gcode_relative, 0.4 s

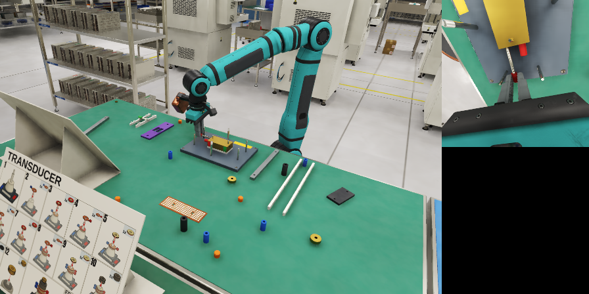R 320 -388 850, -14 5 -99, 92 -35 -15, 11. Camera 1453 -149 1460, -86 -11 -50, -16 99 6

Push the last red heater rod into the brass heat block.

G91 G1 X3.8 Y8.8 Z-0.4 A0.2 B-0.3 C0.1 S0.0
